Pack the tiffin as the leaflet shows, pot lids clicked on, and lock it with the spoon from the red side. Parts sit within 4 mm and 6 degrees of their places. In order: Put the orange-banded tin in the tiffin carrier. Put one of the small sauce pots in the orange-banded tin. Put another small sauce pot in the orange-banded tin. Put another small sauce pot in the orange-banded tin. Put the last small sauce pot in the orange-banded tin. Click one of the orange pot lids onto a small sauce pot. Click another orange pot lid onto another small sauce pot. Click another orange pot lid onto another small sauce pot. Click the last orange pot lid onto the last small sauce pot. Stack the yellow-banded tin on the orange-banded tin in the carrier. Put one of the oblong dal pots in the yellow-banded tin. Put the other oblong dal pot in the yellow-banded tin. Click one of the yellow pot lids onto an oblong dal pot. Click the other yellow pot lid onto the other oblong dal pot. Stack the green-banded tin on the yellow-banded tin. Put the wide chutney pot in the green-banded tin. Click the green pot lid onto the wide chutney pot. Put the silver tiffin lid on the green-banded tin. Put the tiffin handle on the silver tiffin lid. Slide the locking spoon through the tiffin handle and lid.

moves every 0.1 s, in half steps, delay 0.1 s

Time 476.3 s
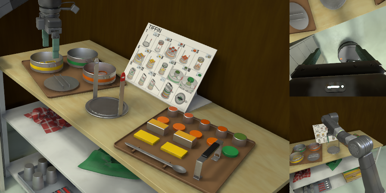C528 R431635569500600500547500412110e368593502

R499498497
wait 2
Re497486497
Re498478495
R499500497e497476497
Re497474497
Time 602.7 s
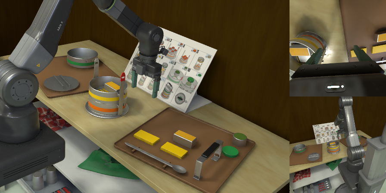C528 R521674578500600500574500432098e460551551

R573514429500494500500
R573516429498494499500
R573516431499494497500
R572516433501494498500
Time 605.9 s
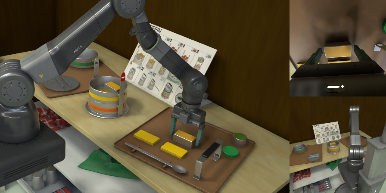C528 R559699542500600500581500442098e495574539

hold
hold
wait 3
R498486499
R493472501
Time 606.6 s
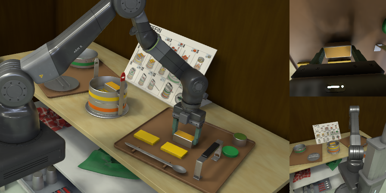C528 R559699542500600500581500442079e494574539

R470462509498502499500
R445458516498504499500
R425454525500504500500
R412454528500506500500
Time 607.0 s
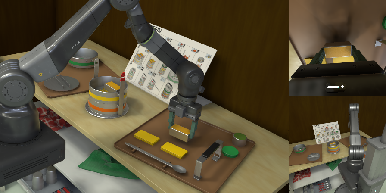C528 R551691545501600500580499440079e485564540

R407456530500506500500
R407458530502506501500
R407460530501506503500
R406460532499506502500
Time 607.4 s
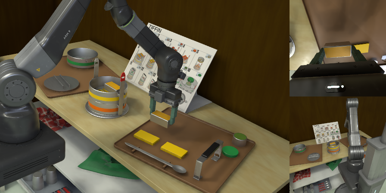C528 R534683551501600500578499437079e473555541

R405462534500506500500
R405462534500506500500
R405464536499506502500
R406466538501504503500
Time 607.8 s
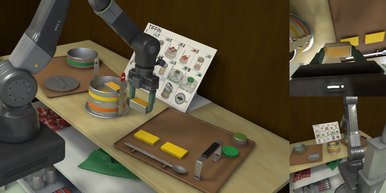C528 R511674560501600500574499433079e452544541

R409468542502504501500
R411472547500506500500
R415476557500506500500
R424482568502506501500
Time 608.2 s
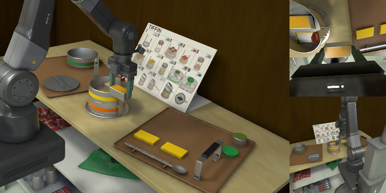C528 R493669568501600500572499431079e440539540

R439492578501506503500
R453500585501506503500
R470506576
R481506559500502500500
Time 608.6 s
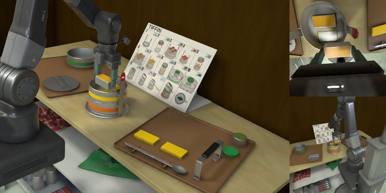C528 R479667587500600500568500427079e433540546

R491502537
R497500518502502501500
R500500506
hold
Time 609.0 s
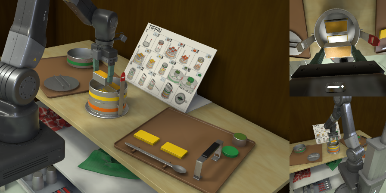C528 R477668594500600500567500426079e433541549

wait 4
R501498498
R502498496
hold
hold
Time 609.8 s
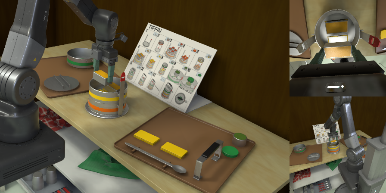C528 R477668594500600500567500426079e434541549

hold
R500514500
R500534500
R501556498
R501566498
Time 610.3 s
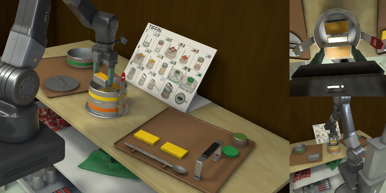C528 R477672594500600500567500426079e435542552

R499554497
R499534497
R499516497
R498506499500500500510
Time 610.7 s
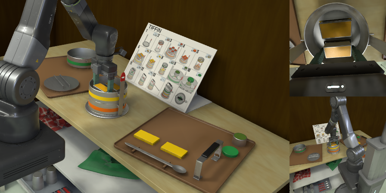C528 R477683594500600500567500426079e440547560

R498502499
hold
hold
hold
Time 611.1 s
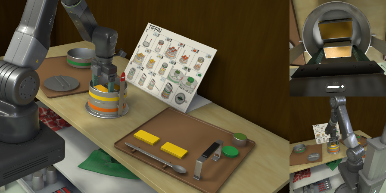C528 R477684594500600500567500426089e440548561

hold
R499484497
R499466497
R500446494
R504432484
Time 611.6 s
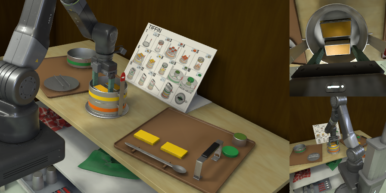C528 R477680594500600500567500426089e439546559

R512442457501496498500
R522464431500494500500
R537488418500492500500
R547504414500492500505
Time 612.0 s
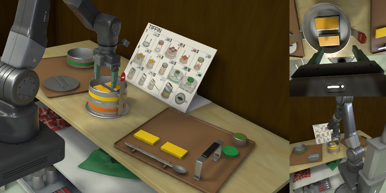C528 R481669583500600500570500428089e435540546

R557514417498492499500
R565520423498492499500
R573524431498490499500
R577528437498490499500
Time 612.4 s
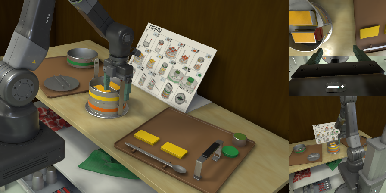C528 R496673564500600500575500434094e445541541

R579534442500492500500
R579536446501492498500
R576538448499492497500
R570538452498492499500
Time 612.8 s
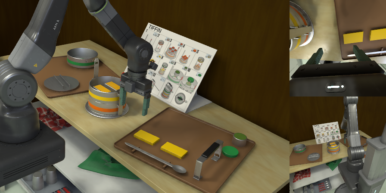C528 R513681551500600500579500439094e461547540

R557532463498494499500
R542524472501496498500
R525514482501498498500
R512508492
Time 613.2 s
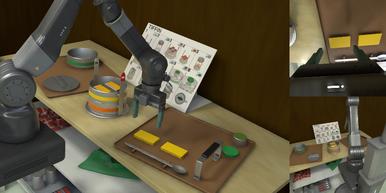C528 R523687545500600500581501442094e470553539

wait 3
R498498499
hold
hold
R496498500
hold
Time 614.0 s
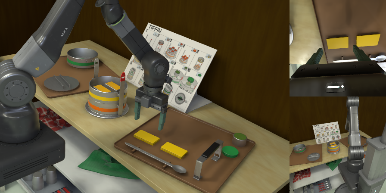C528 R524687544500600500581500442094e471553539

hold
hold
R498510499
R499526497500498500500
R499548497
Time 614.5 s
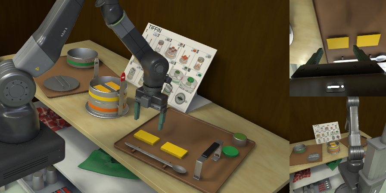C528 R524688545500600500581500442094e471553539

R500562500
R500556500
R498538499
R496518498
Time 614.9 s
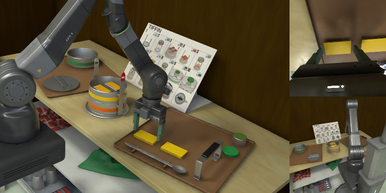C528 R524701544500600500582500442094e481561543

hold
hold
R499498502500500500479
R499500502
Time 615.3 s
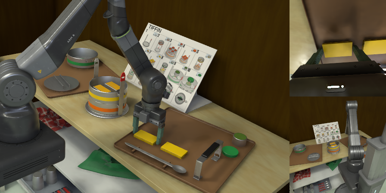C528 R524703544500600500582500442094e481562543

R498500499
hold
hold
hold
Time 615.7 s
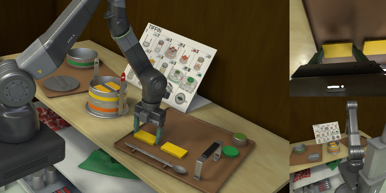C528 R524703544500600500582500442086e481562543

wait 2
R498484499
R498468504
R498450525501502498500
R498436551501506498500
R495436574500506500500
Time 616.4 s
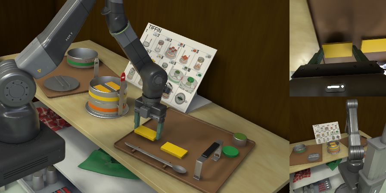C528 R524695548500600500581500441086e474556543

R490444585499506502500
R486448590500508500500
R482450590500508500500
R473452589500508500500
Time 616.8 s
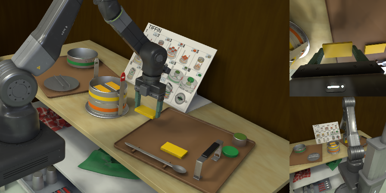C528 R522682567500600500577499437086e464552549

R468454586502508501500
R461452583502506501500
R451454579500506500500
R440458575500508500500
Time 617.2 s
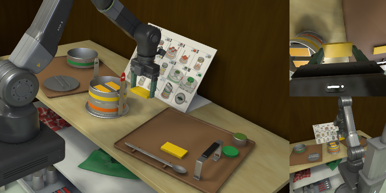C528 R516674584500600500574500433086e457550553

R431462566502508501500
R423470554502506501500
R417478543500506500500
R427490528500506500500
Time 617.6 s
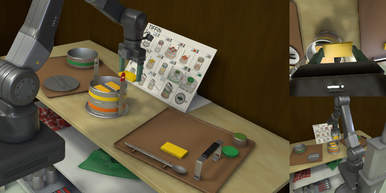C528 R502665599500600500570500429086e446547555

R444498515502504501500
R465502507502502501500
R481502503
hold
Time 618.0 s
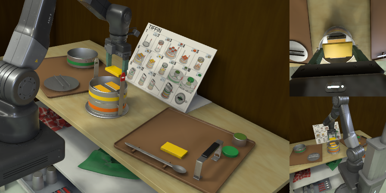C528 R489665604501600500568500427086e439544555

R499500497
R499498497
hold
R499502497
R500524496508502497500
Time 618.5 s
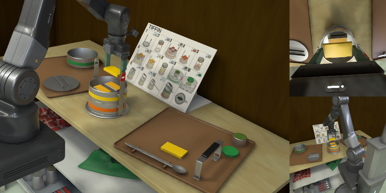C528 R488665604500600500568500427086e439545555

R501546492518502494500
R499552491518500494500
R499548493513500495500
R499534497508500497500
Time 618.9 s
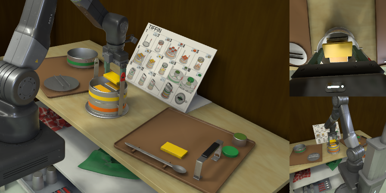C528 R488673603503600509568504426086e441545556

R498520499
R500508506
R500504511
R499504508498500499500
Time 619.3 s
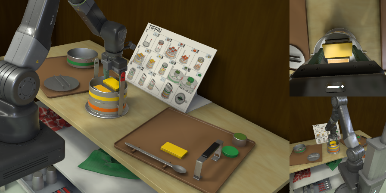C528 R488679604505599512568506427086e443548560

R499506502495500502500
R500506496490500504500
R500506494484500506500
R500506496485500505500
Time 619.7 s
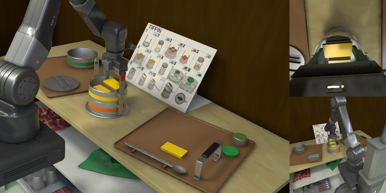C528 R489680604503600506567503426086e444550563

R499510497490500504500
R499512497
R499516497
R497518497
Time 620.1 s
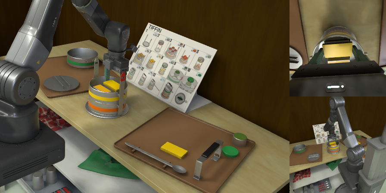C528 R489681604500600500568500426086e445551565

hold
R499512497
R499508497500500500510
R499506497
R499504497
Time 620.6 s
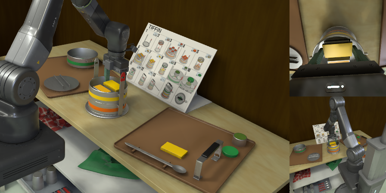C528 R489681604500600500568500426086e445551565

hold
R498502499
hold
hold
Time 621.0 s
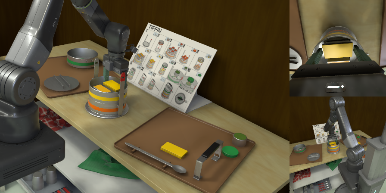C528 R488682604500600500568500426096e445551565

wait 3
R499482497
R501464498
R507444494
R519434491
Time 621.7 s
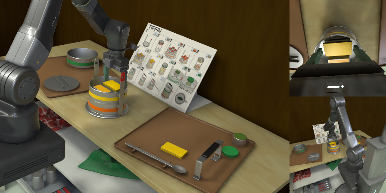C528 R489677604500600500568500426096e443548561

R545450476500498500500
R572476459500496500500
R584498444500494500500
R582510435498494499509
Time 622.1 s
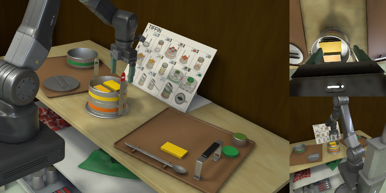C528 R500668597500600500569500428096e448547555

R575518430498494499500
R569522423500494500500
R565524419501492498500
R560524415501492498500
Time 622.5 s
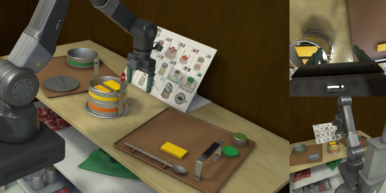C528 R517673581499600500573501431104e459550550

R553522411499494497500
R550520408498494499500
R546522407500494500500
R544522406500494500500
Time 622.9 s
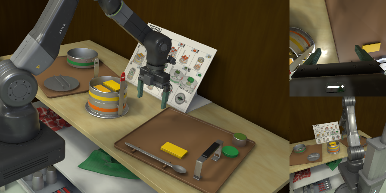C528 R529678561500600500576500435105e468553543

R542520405498494499500
R542520405498494499500
R543520408499494497500
R545522415501494498500
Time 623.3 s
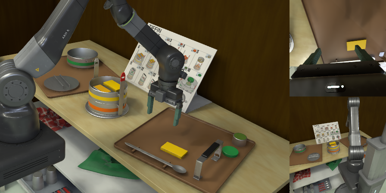C528 R537682543499600500579501439105e475555537

R541518433500496500500
R532516450498496499500
R519508471
R508504486
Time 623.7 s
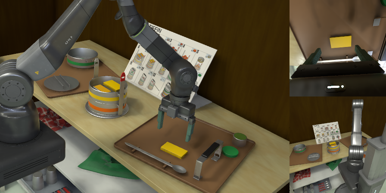C528 R547687526500600500581500442105e484560529

hold
R500498500
hold
hold
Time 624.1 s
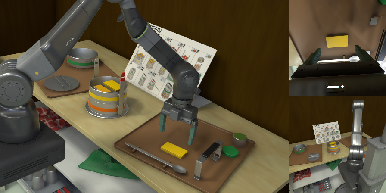C528 R548687526500600500581500442105e485561529

hold
hold
R496498500
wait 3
R498508506
R501524509
R501546507
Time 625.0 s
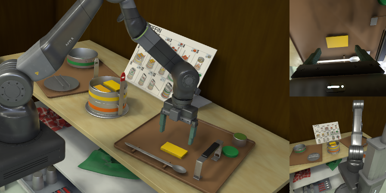C528 R548689526500600500581500442105e486562530

R498562504
R497558501
R498540499
R498518499
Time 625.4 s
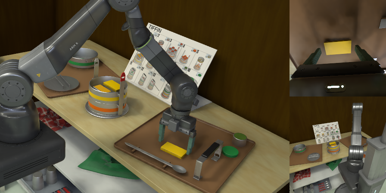C528 R548701527500600500581500442105e492569531

hold
hold
R497498501500500500468
hold
R498500499
